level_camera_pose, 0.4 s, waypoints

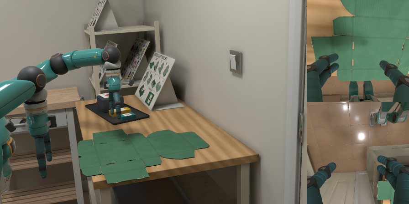R -324 397 937, 0 100 0, -24 0 97, 88, tips 0 -56 146, 12 49 147, -12 49 147. L -176 409 1450, 1 100 -9, 24 -9 -97, 88, tips 0 56 146, 12 -49 147, -12 -49 147. Base. Camera 539, -2 25 97, 100 6 0
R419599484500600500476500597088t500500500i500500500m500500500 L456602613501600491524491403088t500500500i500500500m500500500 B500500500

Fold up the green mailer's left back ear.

R419599484500600500476500597070t500510499i500492499m500492499 L470618629503599487525487404058t500487496i500516486m500516486
